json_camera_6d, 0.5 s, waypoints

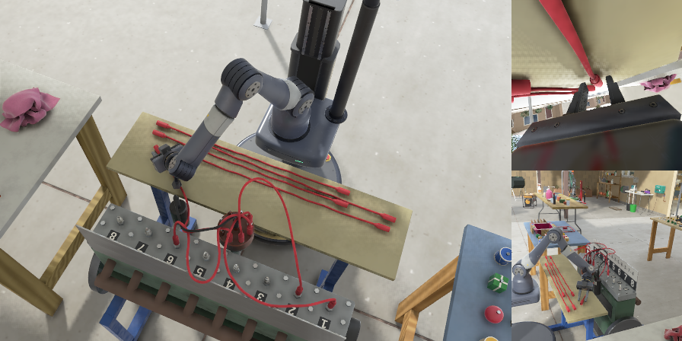R -336 -66 1634, -48 -26 84, -81 49 -31, 36. Base. Camera 1419, 4 -50 -87
{"arm": {"position": [-0.336, -0.066, 1.634], "rotation": [0.331, 0.830, 0.449, -0.811, 0.493, -0.314], "gripper": 0.036}, "base": [0.000, 0.000, 0.000]}

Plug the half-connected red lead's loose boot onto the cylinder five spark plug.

{"arm": {"position": [-0.336, -0.064, 1.639], "rotation": [0.331, 0.830, 0.448, -0.811, 0.494, -0.315], "gripper": 0.000}, "base": [0.000, 0.000, 0.000]}
